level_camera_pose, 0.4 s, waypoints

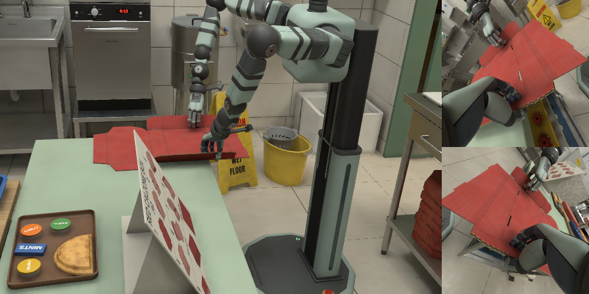R -51 797 1830, -1 100 7, -13 7 -99, 22, tips 11 22 102, 17 54 103, 3 61 104, -10 63 102. L 17 796 1547, 3 100 -5, 53 -6 -84, 20, tips 12 -25 102, 18 -53 103, 3 -61 104, -11 -63 102. Base. Camera 1674, 2 44 90, 100 -5 0
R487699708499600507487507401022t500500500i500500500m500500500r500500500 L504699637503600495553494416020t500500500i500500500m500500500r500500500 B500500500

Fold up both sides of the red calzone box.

R488693702501599514486513402031t502493502i500508502m500502501 L503693642507599489553487416016t501500502i500498501m500505500r500503500
